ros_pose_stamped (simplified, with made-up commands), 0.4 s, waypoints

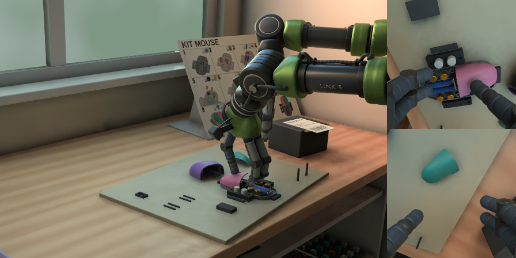R 471 -30 92, 0 0 -100, 52 -86 0, 71, tips 0 -44 146, 12 43 146, -12 43 147. L 398 177 57, -3 -13 -99, 96 -29 1, 46, tips 0 32 145, 12 -31 147, -12 -31 146. Base. Camera -137 1069 457, 58 -77 -29, -79 -61 3
right_pose: {position: {x: 0.4712, y: -0.0296, z: 0.0917}, orientation: {x: 0.963, y: 0.268, z: 0.002, w: 0.001}}
right_gripper: {position: 0.0707}
right_thumb: {thumb_x: 0.0000, thumb_y: -0.0443, thumb_z: 0.1456}
right_index: {index_x: 0.0115, index_y: 0.0434, index_z: 0.1464}
right_middle: {middle_x: -0.0115, middle_y: 0.0435, middle_z: 0.1466}
left_pose: {position: {x: 0.3979, y: 0.1766, z: 0.0575}, orientation: {x: 0.802, y: 0.594, z: -0.054, w: 0.043}}
left_gripper: {position: 0.0460}
left_thumb: {thumb_x: 0.0000, thumb_y: 0.0321, thumb_z: 0.1451}
left_index: {index_x: 0.0115, index_y: -0.0311, index_z: 0.1468}
left_middle: {middle_x: -0.0115, middle_y: -0.0309, middle_z: 0.1462}
base: {forward: 0.0000, left: 0.0000, turn_left: 0.000}

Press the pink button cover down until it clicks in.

right_pose: {position: {x: 0.4709, y: -0.0298, z: 0.0916}, orientation: {x: 0.963, y: 0.268, z: 0.002, w: 0.001}}
right_gripper: {position: 0.0711}
right_thumb: {thumb_x: 0.0000, thumb_y: -0.0444, thumb_z: 0.1453}
right_index: {index_x: 0.0115, index_y: 0.0438, index_z: 0.1464}
right_middle: {middle_x: -0.0115, middle_y: 0.0438, middle_z: 0.1466}
left_pose: {position: {x: 0.3946, y: 0.1759, z: 0.0401}, orientation: {x: 0.802, y: 0.594, z: -0.056, w: 0.041}}
left_gripper: {position: 0.0462}
left_thumb: {thumb_x: 0.0000, thumb_y: 0.0322, thumb_z: 0.1453}
left_index: {index_x: 0.0115, index_y: -0.0309, index_z: 0.1465}
left_middle: {middle_x: -0.0115, middle_y: -0.0313, middle_z: 0.1463}
